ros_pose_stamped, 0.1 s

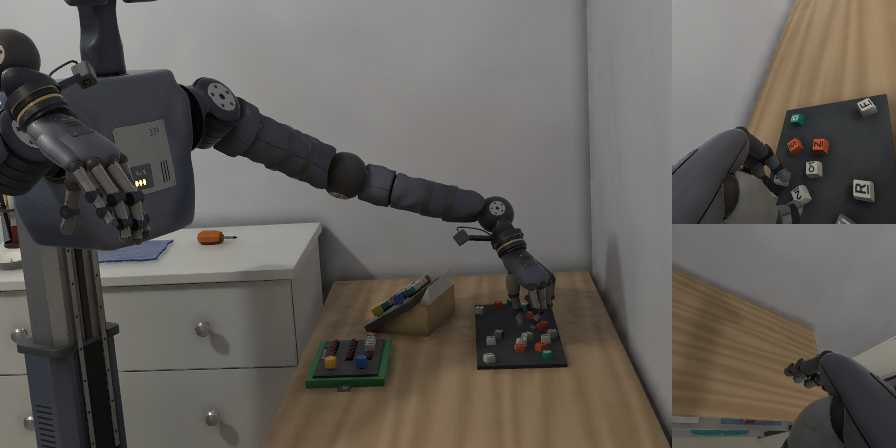R 435 -428 442, 0 0 -100, 100 0 0, 96, tips 15 -12 123, 21 106 124, 4 106 125, -13 107 122, -28 104 102. L 555 544 45, 0 0 -100, -88 48 0, 11, tips 15 -28 124, 15 -65 125, 7 -44 74, -10 -40 66, -21 -39 59. Base. Camera 1296 -1282 675, -53 83 -21, 85 52 -7
right_pose: {position: {x: 0.4353, y: -0.4277, z: 0.4420}, orientation: {x: 0.707, y: 0.707, z: 0.000, w: 0.000}}
right_gripper: {position: 0.0960}
right_thumb: {thumb_x: 0.0149, thumb_y: -0.0120, thumb_z: 0.1231}
right_index: {index_x: 0.0211, index_y: 0.1056, index_z: 0.1242}
right_middle: {middle_x: 0.0039, middle_y: 0.1063, middle_z: 0.1253}
right_ring: {ring_x: -0.0126, ring_y: 0.1067, ring_z: 0.1216}
right_little: {little_x: -0.0282, little_y: 0.1044, little_z: 0.1022}
left_pose: {position: {x: 0.5547, y: 0.5437, z: 0.0454}, orientation: {x: -0.512, y: 0.859, z: 0.002, w: 0.001}}
left_gripper: {position: 0.0114}
left_thumb: {thumb_x: 0.0151, thumb_y: -0.0279, thumb_z: 0.1243}
left_index: {index_x: 0.0151, index_y: -0.0650, index_z: 0.1253}
left_middle: {middle_x: 0.0066, middle_y: -0.0435, middle_z: 0.0744}
left_ring: {ring_x: -0.0097, ring_y: -0.0403, ring_z: 0.0661}
left_little: {little_x: -0.0213, little_y: -0.0389, little_z: 0.0594}
base: {forward: 0.0000, left: 0.0000, turn_left: 0.000}

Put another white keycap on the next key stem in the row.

right_pose: {position: {x: 0.4357, y: -0.4277, z: 0.4416}, orientation: {x: 0.707, y: 0.707, z: 0.000, w: 0.000}}
left_pose: {position: {x: 0.5542, y: 0.5446, z: 0.0402}, orientation: {x: -0.513, y: 0.858, z: 0.003, w: 0.001}}
left_gripper: {position: 0.0110}
left_thumb: {thumb_x: 0.0151, thumb_y: -0.0284, thumb_z: 0.1239}
left_index: {index_x: 0.0144, index_y: -0.0648, index_z: 0.1253}
left_middle: {middle_x: 0.0065, middle_y: -0.0436, middle_z: 0.0738}
left_ring: {ring_x: -0.0102, ring_y: -0.0403, ring_z: 0.0661}
left_little: {little_x: -0.0206, little_y: -0.0390, little_z: 0.0594}
